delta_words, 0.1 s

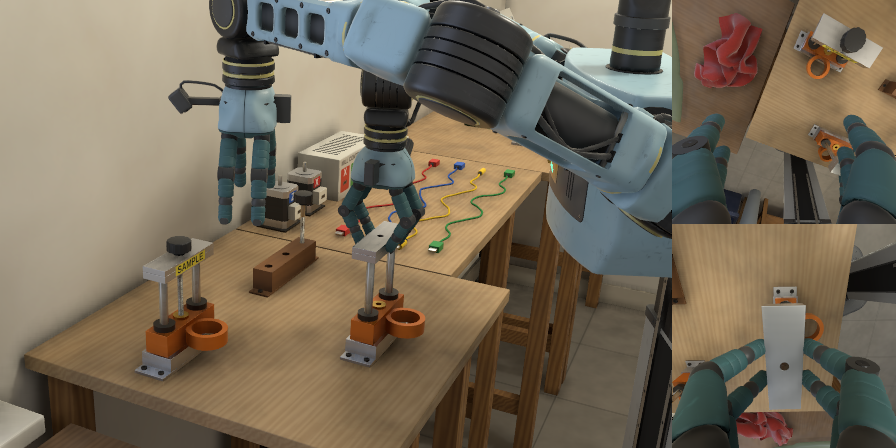R 81 459 1158, 1 100 0, 90 -1 -43, 29, tips 19 -22 130, 19 23 131, -19 23 131, -19 -22 130. L -92 346 992, 0 100 0, 3 0 100, 112, tips 19 66 131, 19 -66 131, -19 -66 131, -19 66 131. Base. Camera 1477, 1 36 93, 100 -4 0

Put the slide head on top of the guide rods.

R right 4 down 8 near 2 tipaway 0 close 16t500519493i500467484m500467484r500532485 L right 0 tipaway 0 B500500500
